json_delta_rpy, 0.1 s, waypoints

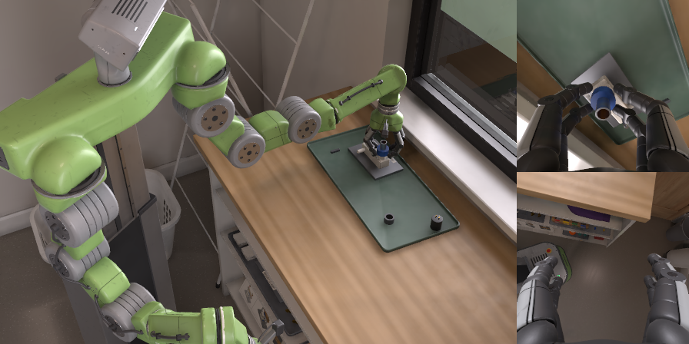R 490 -134 138, 26 34 -90, 93 -34 14, 126, tips 18 -74 147, 18 74 147, -18 74 147, -18 -74 147. L 321 710 76, -1 0 -100, -94 -35 1, 29, tips 19 22 146, 18 -23 146, -18 -23 146, -18 23 146. Base. Camera 918 -756 1391, -44 60 -67, 83 56 -4

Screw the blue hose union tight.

{"right": {"position": {"x": 0.0, "y": 0.2, "z": 0.1}, "rotation": {"roll": 0.0, "pitch": -0.1, "yaw": 0.0}}, "left": {"position": {"x": 0.2, "y": -0.2, "z": 0.4}, "rotation": {"roll": 0.2, "pitch": -0.4, "yaw": 29.0}, "thumb": {"thumb_x": 0.0, "thumb_y": 0.2, "thumb_z": -0.2}, "index": {"index_x": 0.0, "index_y": -0.8, "index_z": 0.1}, "middle": {"middle_x": 0.0, "middle_y": -0.6, "middle_z": 0.2}, "ring": {"ring_x": 0.0, "ring_y": -0.3, "ring_z": -0.1}}, "base": {"forward": 0.3, "left": 0.2, "turn_left": -0.1}}
